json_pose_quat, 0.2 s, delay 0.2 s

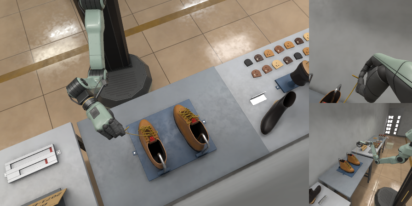R 806 21 339, 53 50 -68, 76 8 65, 0, tips 22 48 129, 25 65 131, 8 53 79, -13 50 71. Camera 1082 100 1236, -38 8 -92, 23 97 -2
{"arm": {"position": [0.806, 0.021, 0.339], "rotation": [0.067, 0.552, 0.732, 0.394], "gripper": 0.000, "thumb": [0.022, 0.048, 0.129], "index": [0.025, 0.065, 0.131], "middle": [0.008, 0.053, 0.079], "ring": [-0.013, 0.050, 0.071]}}

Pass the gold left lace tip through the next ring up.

{"arm": {"position": [0.810, 0.016, 0.370], "rotation": [0.117, 0.531, 0.742, 0.393], "thumb": [0.022, 0.051, 0.128], "index": [0.025, 0.061, 0.129], "middle": [0.008, 0.054, 0.078], "ring": [-0.013, 0.051, 0.070]}}
